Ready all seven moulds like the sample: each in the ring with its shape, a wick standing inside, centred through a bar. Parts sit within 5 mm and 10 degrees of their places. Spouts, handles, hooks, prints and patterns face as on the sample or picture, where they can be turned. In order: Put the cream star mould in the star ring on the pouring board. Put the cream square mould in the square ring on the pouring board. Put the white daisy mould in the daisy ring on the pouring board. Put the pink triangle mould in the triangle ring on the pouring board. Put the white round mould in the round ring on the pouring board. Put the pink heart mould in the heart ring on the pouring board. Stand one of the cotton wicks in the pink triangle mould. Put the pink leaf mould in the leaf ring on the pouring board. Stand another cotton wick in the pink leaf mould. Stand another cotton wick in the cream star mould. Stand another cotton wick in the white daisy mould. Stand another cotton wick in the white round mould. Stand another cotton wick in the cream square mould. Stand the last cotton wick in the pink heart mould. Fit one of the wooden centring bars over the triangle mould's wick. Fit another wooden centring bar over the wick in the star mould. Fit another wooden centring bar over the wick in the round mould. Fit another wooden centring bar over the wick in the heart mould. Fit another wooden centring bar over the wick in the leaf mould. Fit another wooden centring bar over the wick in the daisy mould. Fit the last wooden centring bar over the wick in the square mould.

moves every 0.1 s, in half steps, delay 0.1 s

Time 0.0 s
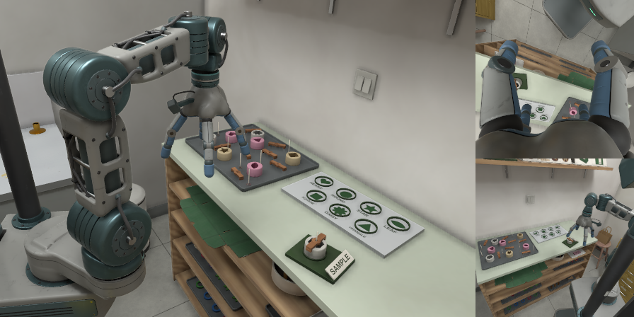C528 R483600447500600500485500599160t500407658i593500658m500593658r407500658e444543388

hold
R500494500
R500482500e500482500
R500468500e500466500
R500464500e500462500
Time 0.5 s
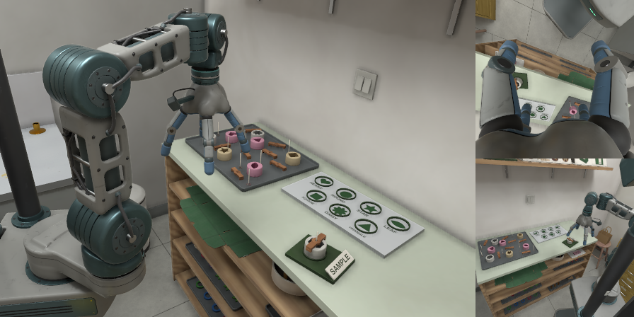C528 R483596447500600500485500599160t500407658i593500658m500593658r407500658e444540388

R500476500e500474500
R500490500
hold
hold
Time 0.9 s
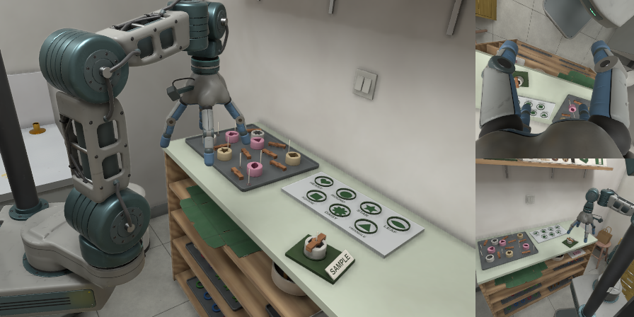C528 R483593447500600500486500599160t500407658i593500658m500593658r407500658e444537388

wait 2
B500500503
B501500509
B502500518
B502500526
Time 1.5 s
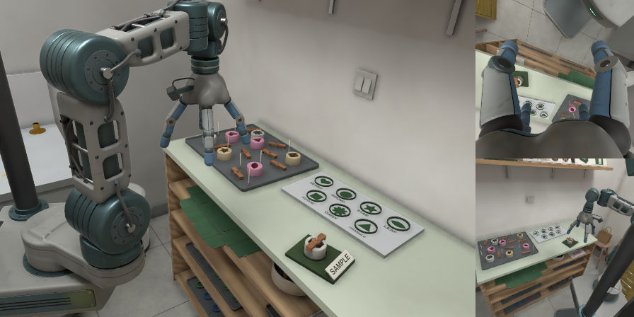C528 R483593449500600500483500599160t500407658i593500658m500593658r407500658e445537389

R499500502 B503500533
B503500540
B504500547
B505500553
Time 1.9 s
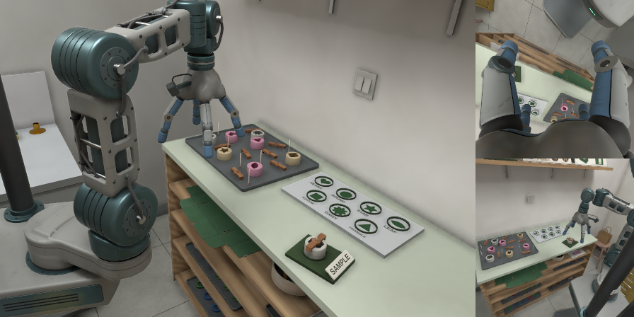C528 R479593458500600500473500596160t500407658i593500658m500593658r407500658e448537396

B505500558
B506500563
B506500568
B506500573
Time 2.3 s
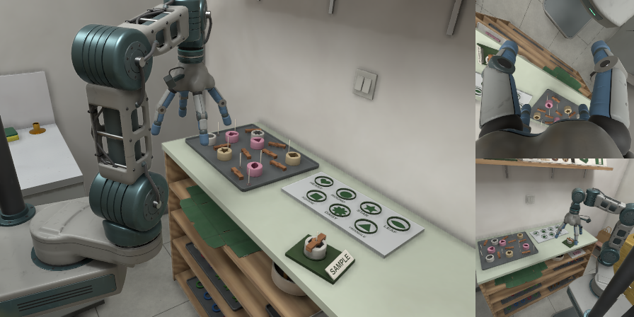C528 R469593476500600500454500589160t500407658i593500658m500593658r407500658e451537407

B507501577
R498500501 B508501580
B507501581
B507501582
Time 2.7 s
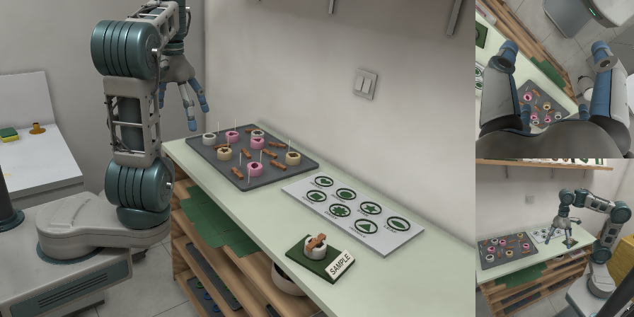C528 R456593491500600500436500577160t500407658i593500658m500593658r407500658e453537422

B507501583
B508501583
B508501582
B507501580
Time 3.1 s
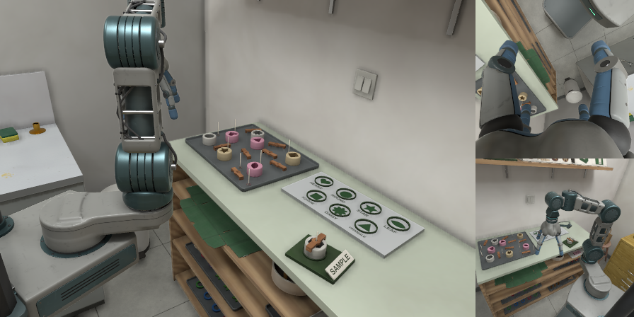C528 R436593505500600500419500559160t500407658i593500658m500593658r407500658e450537437

B506501578
B506501575
B507501571
B506501566
